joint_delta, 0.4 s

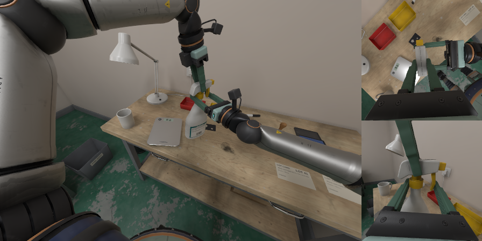R joints 84 21 -90 99 -10 -25 -85, 543 142 1067, 60 80 1, 80 -60 -1, 60. L joints 139 27 -124 77 -48 75 2, 526 141 1110, 25 -19 -95, -60 -80 0, 24. Torso joints 274. Camera 118 35 1303, 69 31 -65, 41 -91 0

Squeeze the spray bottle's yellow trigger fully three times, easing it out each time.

R505501496503503502497484 L502499501498501501501476
